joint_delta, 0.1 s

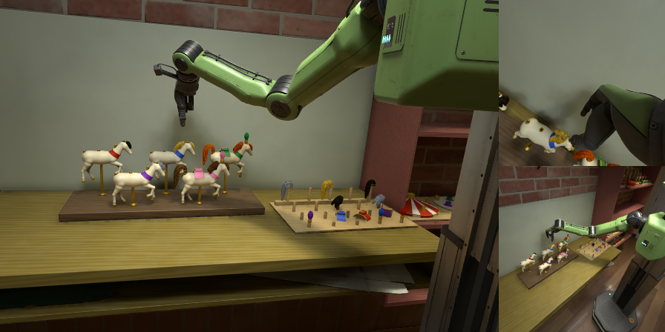R joints 33 44 76 -92 55, 534 -592 266, -1 -11 -99, 25 -96 10, 25, tips 15 19 124, 15 75 125, 6 44 74, -10 40 66. Torso joints 811. Base. Camera 313 502 412, 0 -97 -25, -100 -2 7

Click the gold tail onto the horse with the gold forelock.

R496503506497503501t500500500i500499500m500500500r500500500 B473500493
